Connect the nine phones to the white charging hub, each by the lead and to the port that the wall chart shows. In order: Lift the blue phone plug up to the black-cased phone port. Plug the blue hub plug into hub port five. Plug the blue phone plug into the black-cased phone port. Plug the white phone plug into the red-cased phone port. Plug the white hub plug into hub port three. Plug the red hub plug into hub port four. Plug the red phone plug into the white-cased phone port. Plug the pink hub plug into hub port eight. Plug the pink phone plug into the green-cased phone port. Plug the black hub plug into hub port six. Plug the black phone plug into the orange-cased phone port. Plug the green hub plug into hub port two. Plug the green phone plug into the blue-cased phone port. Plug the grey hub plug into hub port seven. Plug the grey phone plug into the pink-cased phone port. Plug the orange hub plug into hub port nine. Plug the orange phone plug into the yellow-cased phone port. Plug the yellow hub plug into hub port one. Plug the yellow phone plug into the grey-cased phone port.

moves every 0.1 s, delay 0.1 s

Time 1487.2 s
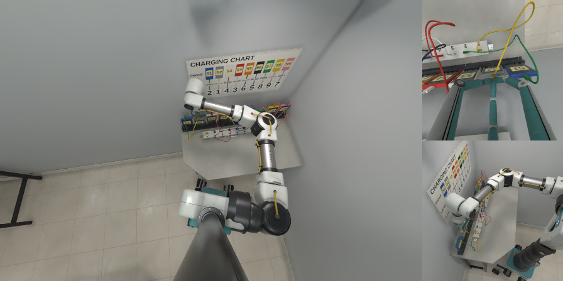C569 R481726381500600508412496548000t500496699i506503700m498503699e562666332

R500505498
R501505498
R500505499
R500505499
hold
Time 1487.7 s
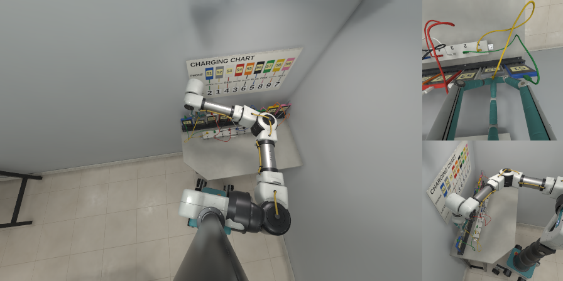C569 R482727381500600508412496548000t500496699i506503700m498504699e562666332

R499505499
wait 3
R501505498t500526488i465480480m531479482
R501506497i464480479m531479481
R501506496
R501506496
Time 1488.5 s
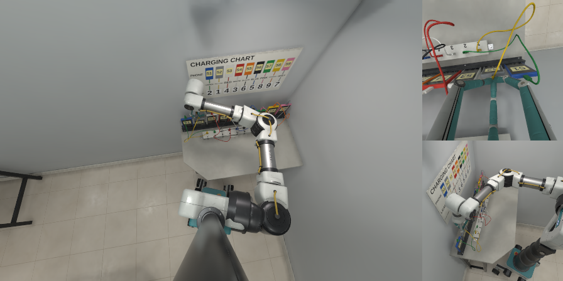C569 R482727381500600508412496548000t500496699i506503700m499504699e562666332

R501506497t500527488
R501507498
hold
R499507500499500499500
hold
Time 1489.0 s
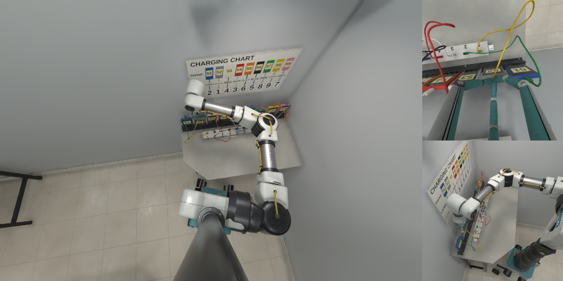C569 R482727381499600508413496548000t500496699i506502701m500504698e563667332

R498507499
R500507498
hold
R501507499
R499506500t500522489m520478487
